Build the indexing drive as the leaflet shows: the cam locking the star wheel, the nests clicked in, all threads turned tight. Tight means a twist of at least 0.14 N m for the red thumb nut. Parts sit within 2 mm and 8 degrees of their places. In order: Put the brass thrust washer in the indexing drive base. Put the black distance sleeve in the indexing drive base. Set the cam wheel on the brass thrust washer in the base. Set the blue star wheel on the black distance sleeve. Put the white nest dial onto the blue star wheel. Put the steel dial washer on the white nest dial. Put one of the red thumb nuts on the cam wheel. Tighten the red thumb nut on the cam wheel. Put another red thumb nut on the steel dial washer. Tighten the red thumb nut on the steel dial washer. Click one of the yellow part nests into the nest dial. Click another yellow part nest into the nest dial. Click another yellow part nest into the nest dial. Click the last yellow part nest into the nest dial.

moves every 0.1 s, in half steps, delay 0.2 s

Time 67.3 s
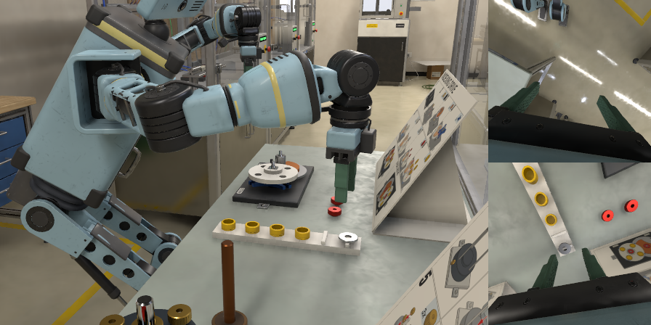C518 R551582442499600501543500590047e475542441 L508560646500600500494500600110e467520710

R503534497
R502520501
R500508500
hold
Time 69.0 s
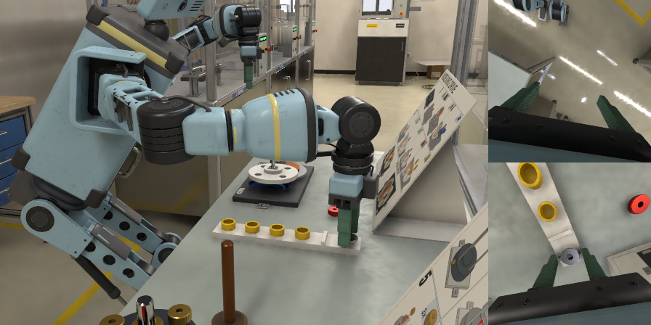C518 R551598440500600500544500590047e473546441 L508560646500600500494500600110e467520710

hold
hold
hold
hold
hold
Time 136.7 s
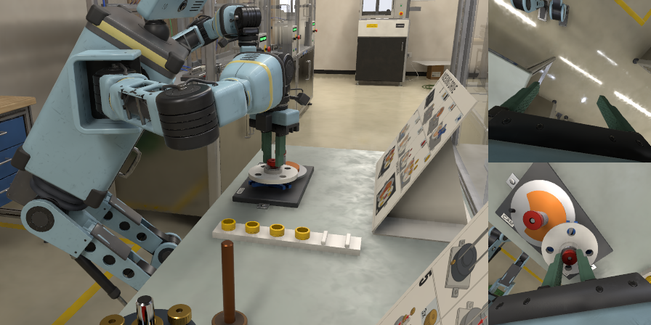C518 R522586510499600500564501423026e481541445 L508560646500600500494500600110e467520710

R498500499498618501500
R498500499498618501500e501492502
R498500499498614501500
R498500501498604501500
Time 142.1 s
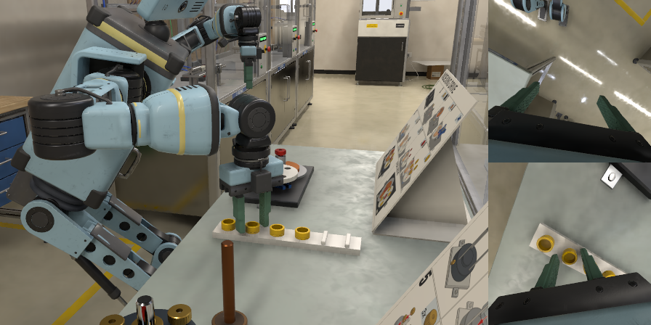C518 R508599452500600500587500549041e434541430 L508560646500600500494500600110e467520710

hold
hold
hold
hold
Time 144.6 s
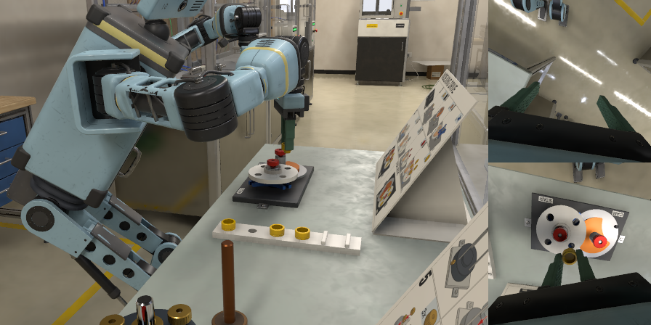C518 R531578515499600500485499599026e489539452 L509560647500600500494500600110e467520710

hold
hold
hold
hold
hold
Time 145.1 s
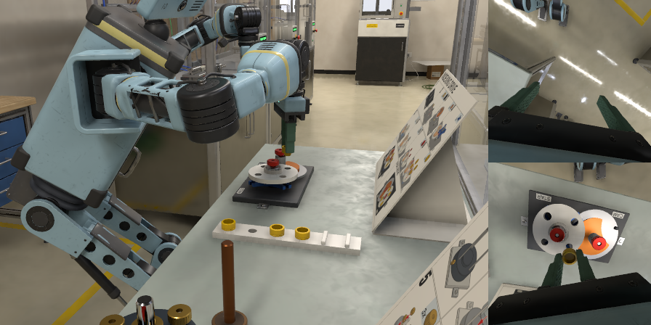C518 R531579515499600500484499599026e490540452 L508560646500600500494500600110e467520710

R500514500e494496493
R500530500e494504493
R499536498
R500534500500500500500
R500526500
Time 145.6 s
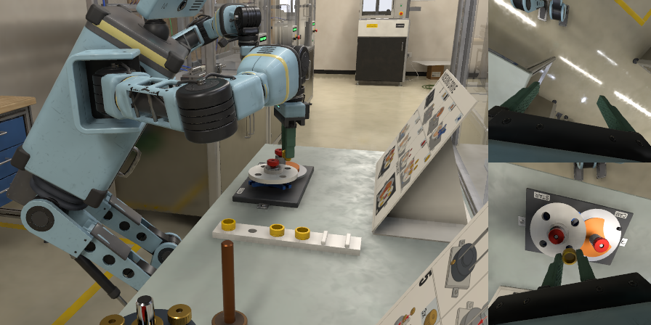C518 R531584515499600500484499599026e489541451 L508560646500600500494500600110e467520710

R500522500
R500520500
R500518500
R500512500
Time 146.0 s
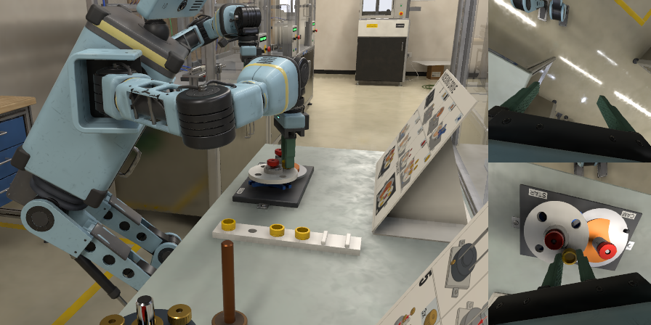C518 R531589515499600500484500599026e489543451 L508560646500600500494500600110e467520710

hold
R500504500
R500500500
R500494500
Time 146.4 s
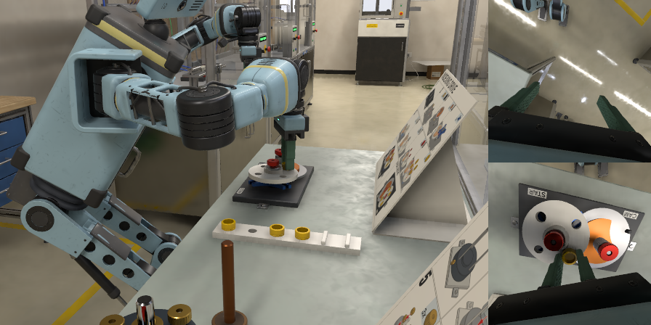C518 R531589515499600500484500599026e489543451 L508560647500600500494500600110e467520710

R500490500
hold
R500492500500500500500
hold
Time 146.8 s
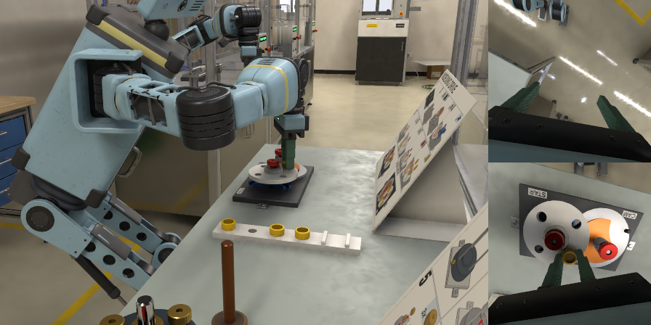C518 R531589515500600501484499599026e488543451 L509560646500600500494500600110e467520710

hold
R501494502500500500512
hold
hold
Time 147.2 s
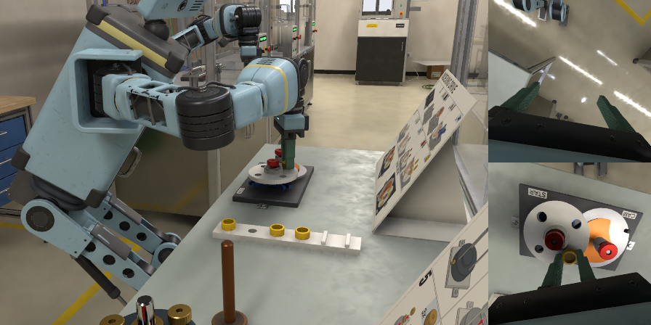C518 R531589515500600501485499599027e488543451 L509560646500600500494500600110e467520710

hold
R499502498
hold
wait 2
R500482500
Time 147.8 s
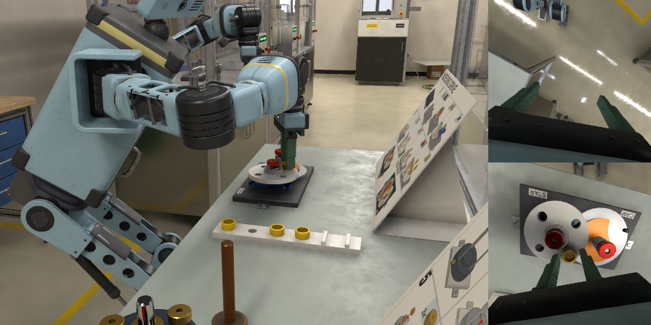C518 R531588515500600501484499599038e488543451 L508560646500600500494500600110e467520710

R499462496498500501503
R496452474498506501500
R492452446500514500500
R487470422500522500500
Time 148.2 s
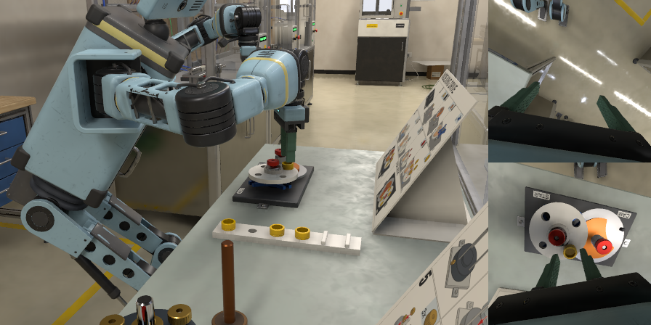C518 R531581513499600500486500599041e488540450 L509560647500600500494500600110e467520710

R484490407500526500500
R484500398500526500500
R484500398500526500500
R484500400500528500500
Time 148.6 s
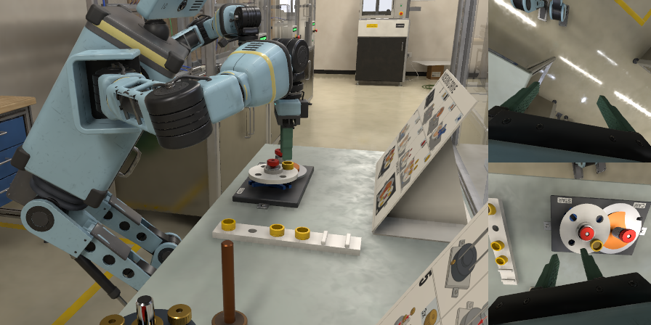C518 R527577494500600501504499600041e474540441 L508560646500600500494500600110e467520710

R485500400498528501500
R485500400498526501500
R485500400500526500500
R485508402500526500500
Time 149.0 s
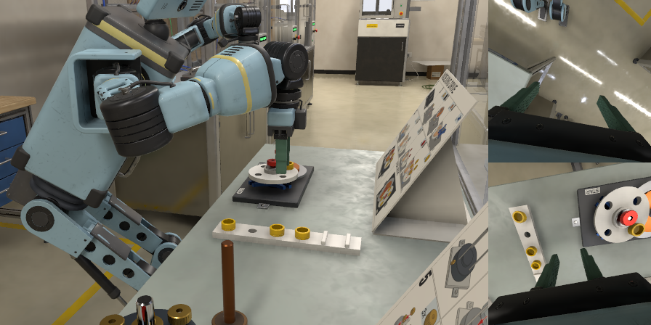C518 R524577472500600500524500597041e459540434 L508560646500600500494500600110e467520710

R487518408498524501500
R489534428498520501500
R492548454499512498500
R497552478499506498500
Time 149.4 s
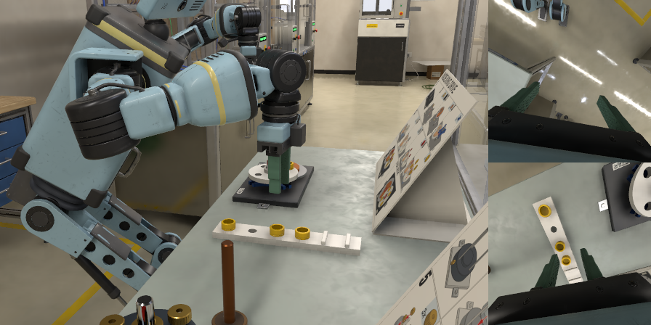C518 R521582452499600500541500591041e448540432 L508560646500600500494500600110e467520710

R499548490
R501534498
R500518500500500500500
R501508502
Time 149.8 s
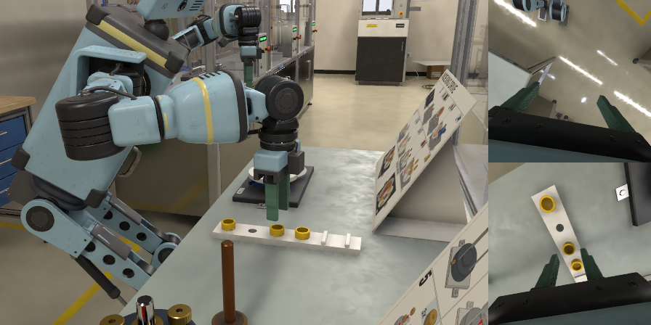C518 R520591449500600500544500590041e445541431 L508560646500600500494500600110e467520710

hold
R500500500
hold
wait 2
R498510501
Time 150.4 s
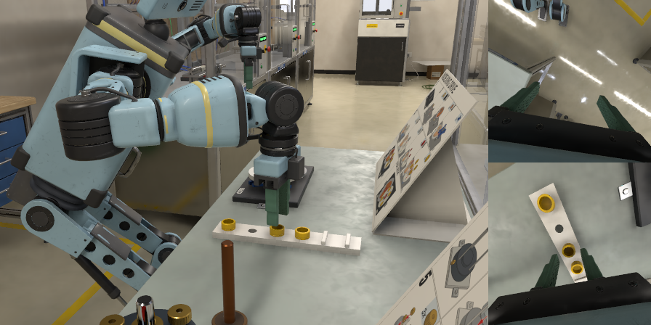C518 R520592449500600500544500590041e445541431 L508560646500600500494500600110e467520710

R496520499
R498522499
R499520498
R500518500
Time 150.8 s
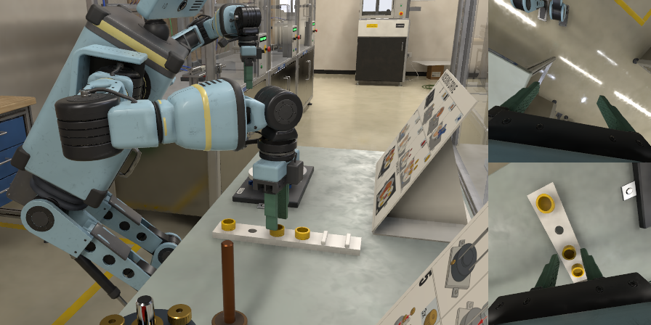C518 R519596449500600500544500590041e444541431 L508560646500600500494500600110e467520710

R500514500
R500508500
hold
hold
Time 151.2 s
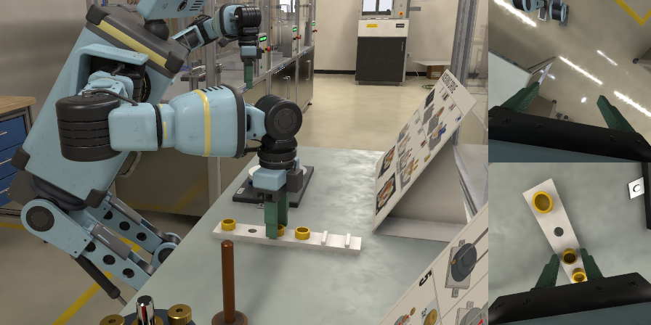C518 R520599449500600500544500590041e444541431 L508560646500600500494500600110e467520710

R498500501500500500475
hold
R500500500
hold
hold
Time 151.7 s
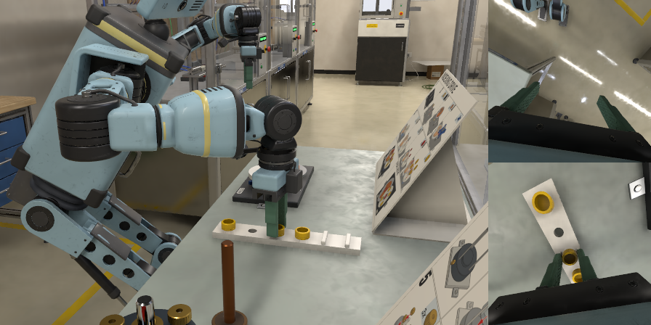C518 R519599449500600500544500590027e444541431 L508560646500600500494500600110e467520710

hold
R500482500
R500460500
R501434502
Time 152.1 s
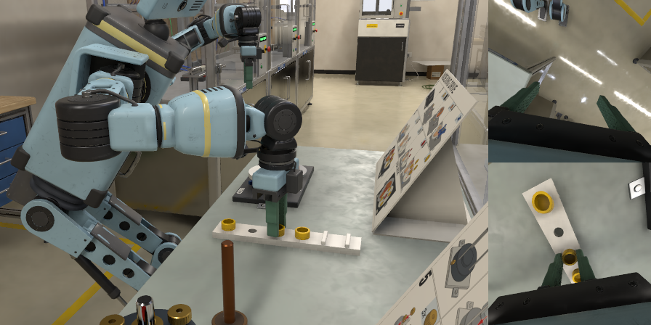C518 R519597449500600500544500590026e444541431 L508560646500600500494500600110e467520710

R500416508500502500500
R503418530500506500500
R507432557500508500500
R512460580501510502500
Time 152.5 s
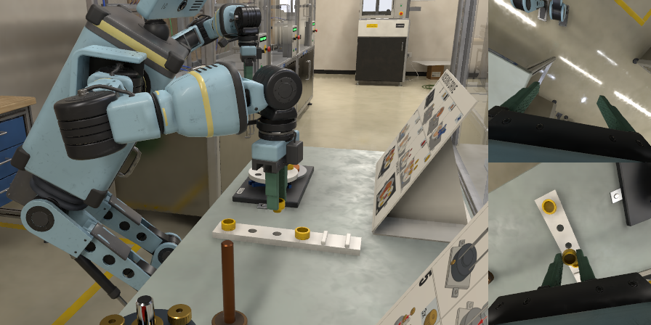C518 R520581452501600500546499589026e446540431 L508560646500600500494500600110e467520710

R512484595501514502500
R513498598500514500500
R514502600500514500500e565500520
R514500600500514500500
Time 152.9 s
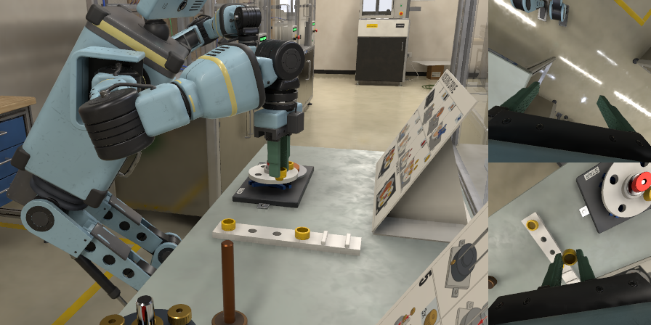C518 R523576471500600500554500584026e458541434 L508560646500600500494500600110e467520710

R513500598502514499500
R511502593502514501500
R511504584502512499500
R509512558500508500500
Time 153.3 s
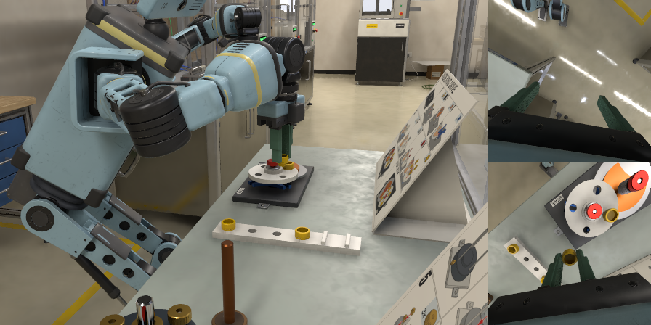C518 R525576493500600500562500578026e473542440 L508560646500600500494500600110e467519710

R505518530500504500500
R501514510502502499500
R501506502
hold
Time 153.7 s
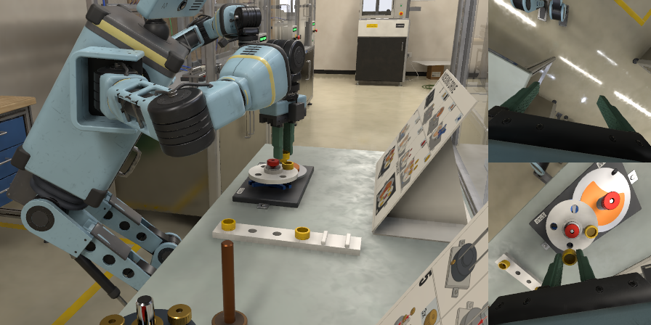C518 R527579501500600500566500575026e479543444 L508560646500600500494500600110e467519710

R500500500
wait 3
R500516500
R500530500
R500536500e495504497
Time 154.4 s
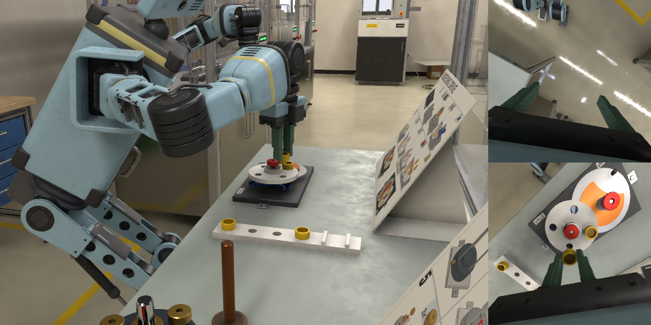C518 R527579501500600500566499575026e478544443 L508560646500600500494500600110e467519710

R498532501499500498500
R499528502
R501522502
R500520500
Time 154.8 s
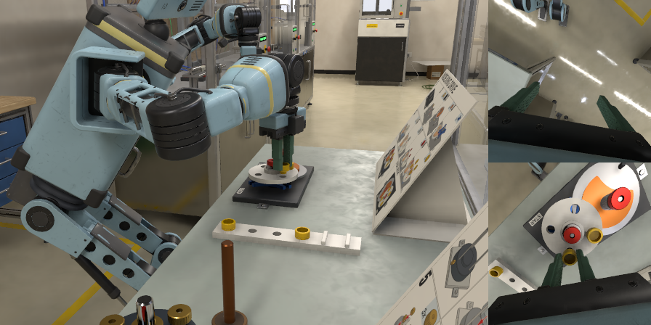C518 R527587501501600500566500575026e477545443 L508560646500600500494500600110e467520710

R500518500
R500512500
hold
R500504500
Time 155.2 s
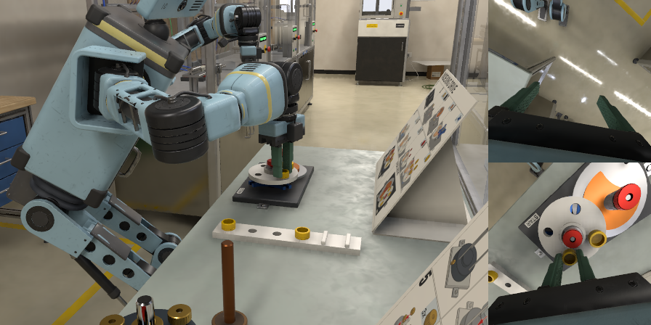C518 R527590501502600500566499575026e477546443 L508560646500600500494500600110e467520710

R500500500
R500494500
R500490500
hold
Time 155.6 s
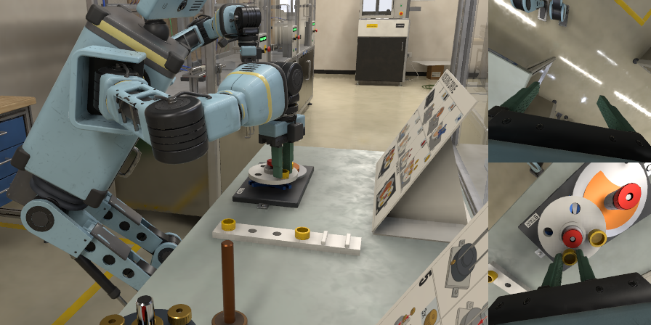C518 R527589501501600500566499575026e477546443 L508560646500600500494500600110e467520710

hold
hold
R500494500500500500512
hold
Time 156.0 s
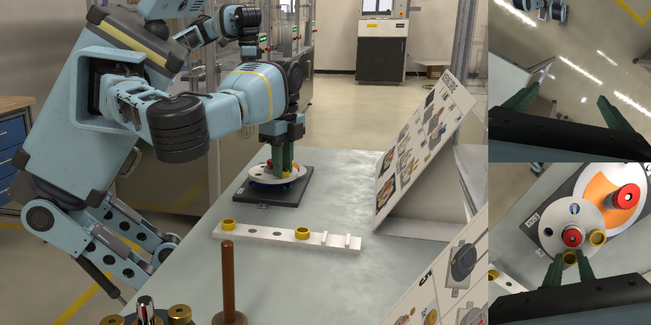C518 R527589501501600499566500575026e477546443 L509560646500600500494500600110e467520710

hold
hold
hold
hold
R498482501
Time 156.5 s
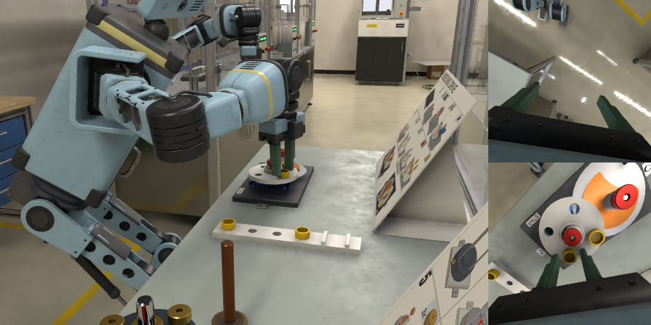C518 R527588501501600499566500575038e477546443 L508560646500600500494500600110e467520710

R497464497
R485452479
R472452456
R458470436
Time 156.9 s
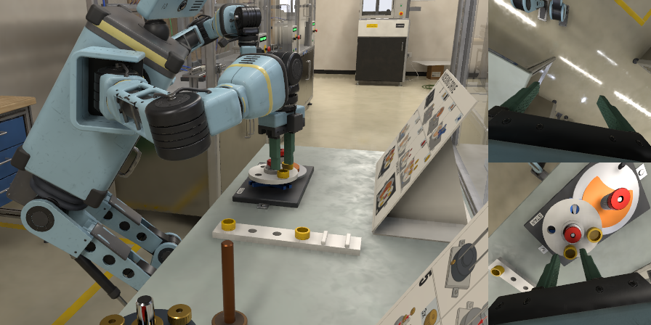C518 R525581499501600499566500575038e476544442 L509560647500600500494500600110e467520710

R450490423501500502500
R445500416
R445500416
R445500416
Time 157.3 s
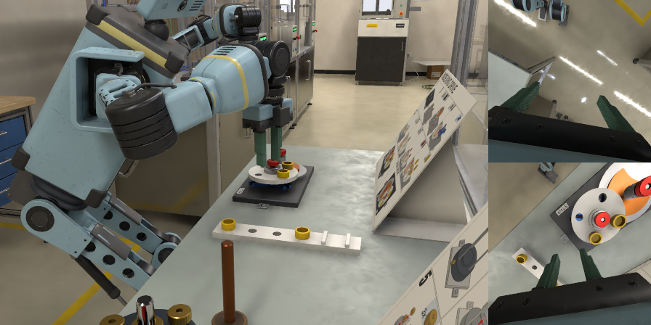C518 R517577486501600500566500575038e464542436 L508560646500600500494500600110e467520710

R447502416
R449508419
R452518425e410492498
R462534443e430496502
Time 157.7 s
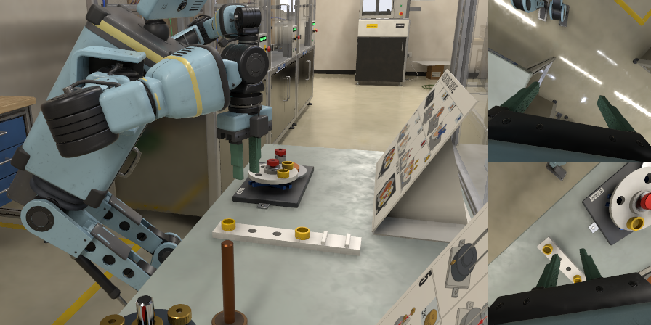C518 R505578467501600500566499575038e441539431 L508560646500600500494500600110e467520710

R476548463e453496504
R488552481e476498503
R496546493
R499532498
